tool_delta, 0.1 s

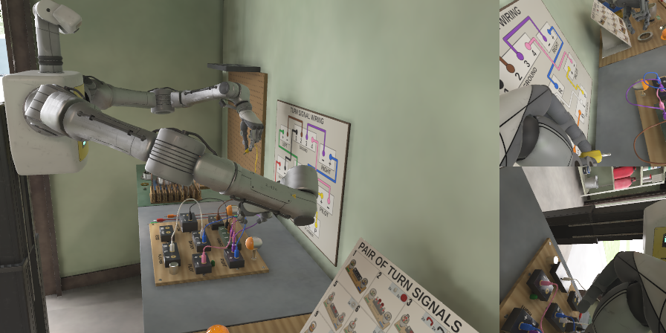R 21 460 1067, -6 71 70, -100 0 -8, 14, tips 15 29 134, 17 72 135, 7 47 80, -11 44 71. L 7 355 1555, -5 100 -5, -67 0 75, 0, tips 17 -38 134, 17 -60 135, 7 -49 67, -11 -46 60. Base. Camera 680, 1 27 96, 100 -3 0

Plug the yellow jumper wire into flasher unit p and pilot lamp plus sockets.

R503501500500500500499t500500500i500500500m500500500r500500500 L532476479499495510499t501485495i503516494m500500500r500501501 B500500500
